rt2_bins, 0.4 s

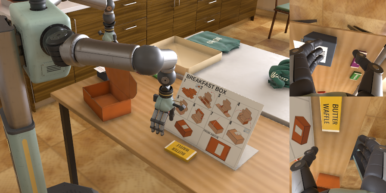R 443 -351 140, -1 0 -100, -89 -46 1, 100, tips 0 -60 145, 23 58 147, 0 58 147, -23 58 147. L 564 496 132, -1 -1 -100, 95 32 -1, 75, tips 0 47 145, 23 -45 146, 0 -46 146, -23 -46 147. Base. Camera -237 -1392 1011, 42 75 -51, 87 -49 0

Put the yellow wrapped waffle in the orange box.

0 128 128 128 128 128 128 50 128 128 128 128 128 128 128 128 128 128 128 128 128 128 128 128 128 128 101 128 128 128 128 128 128 128 128 128 128 128 128 182 135 105
